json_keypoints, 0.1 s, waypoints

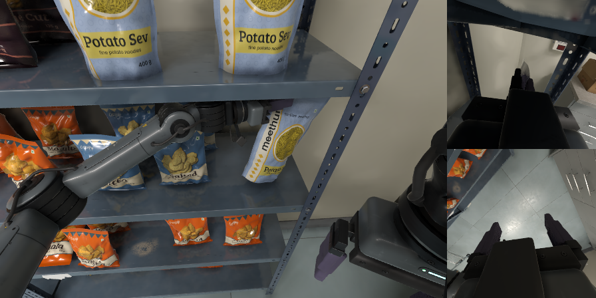R 383 -86 289, 0 0 -100, 0 -100 0, 94. L 755 97 306, 71 -70 0, -70 -71 -1, 6. Base. Head 25 41. Camera 236 35 576, 68 32 -66, 42 -91 0
{"right": {"points": [382.8, -85.5, 409.0, 382.8, -28.6, 289.0, 382.7, -142.6, 289.0]}, "left": {"points": [670.0, 181.2, 306.4, 746.3, 87.7, 305.8, 764.4, 106.0, 306.0]}, "base": [0.0, 0.0, 0.000], "head": [0.433, 0.722]}

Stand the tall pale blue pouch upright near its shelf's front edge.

{"right": {"points": [382.9, -85.4, 409.0, 383.0, -28.5, 289.0, 382.8, -142.5, 289.1]}, "left": {"points": [651.1, 167.9, 307.5, 719.7, 68.7, 306.7, 737.3, 83.6, 306.9]}, "base": [0.4, -0.6, 0.000], "head": [0.441, 0.721]}
